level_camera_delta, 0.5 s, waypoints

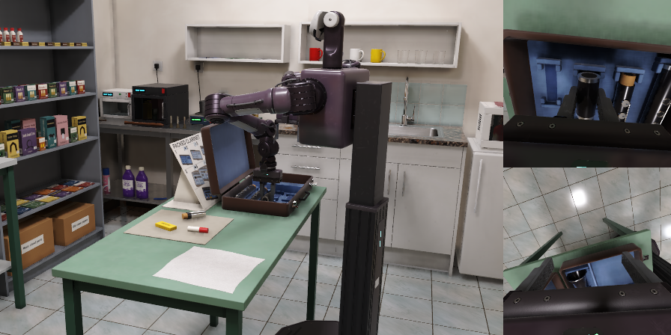R 183 438 2474, 0 100 0, 87 0 -50, 110. L 74 605 2007, 0 100 0, -95 0 31, 30. Base. Camera 650, 0 23 97, 100 -2 0

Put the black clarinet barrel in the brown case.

R500500500 L500519500500500501515 B500500500
